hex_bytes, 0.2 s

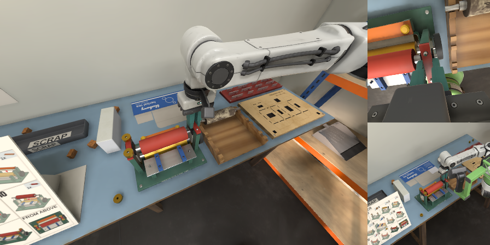R 34 322 272, 0 100 0, 92 0 38, 15. Base. Head -25 50. Camera 478, 0 76 64, 100 0 0

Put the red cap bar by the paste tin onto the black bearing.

7FA7FE7ED8008037E4FF6800800800800800
